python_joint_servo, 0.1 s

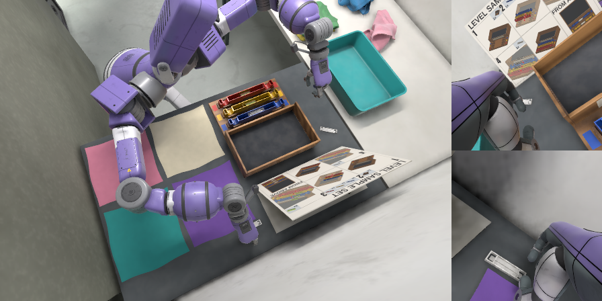R joints 138 43 -96 85 61 -77 72, 686 -252 22, 1 -1 -100, 89 -45 1, 15, tips 17 26 106, 17 68 108, 6 44 74, -10 40 66. L joints -6 113 59 95 107 -63 -5, 576 323 132, 2 5 -100, -88 48 0, 14, tips 17 -26 106, 17 -67 108, 6 -44 74, -10 -40 66. Torso joints 212. Base. Camera 599 -318 933, -16 27 -95, 80 60 4
right.servo_j([2.404, 0.759, -1.683, 1.492, 1.060, -1.347, 1.264])
right.gripper.move(0.015)
right.move_thumb(0.017, 0.026, 0.106)
right.move_index(0.017, 0.068, 0.108)
right.move_middle(0.006, 0.044, 0.074)
right.move_ring(-0.010, 0.040, 0.066)
left.servo_j([-0.100, 1.972, 1.028, 1.662, 1.866, -1.097, -0.079])
left.gripper.move(0.014)
left.move_thumb(0.017, -0.026, 0.106)
left.move_index(0.017, -0.067, 0.108)
left.move_middle(0.006, -0.044, 0.074)
left.move_ring(-0.010, -0.040, 0.066)
torso.move(0.212)
base.move(0.000, 0.000, 0.000)

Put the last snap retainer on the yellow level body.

right.servo_j([2.426, 0.754, -1.727, 1.489, 1.075, -1.323, 1.278])
right.gripper.move(0.013)
right.move_thumb(0.017, 0.027, 0.106)
right.move_index(0.017, 0.067, 0.108)
right.move_middle(0.006, 0.044, 0.073)
right.move_ring(-0.010, 0.040, 0.065)
left.servo_j([-0.094, 1.972, 1.031, 1.661, 1.868, -1.103, -0.079])
left.gripper.move(0.015)
left.move_index(0.017, -0.068, 0.108)
left.move_middle(0.006, -0.044, 0.073)
torso.move(0.209)
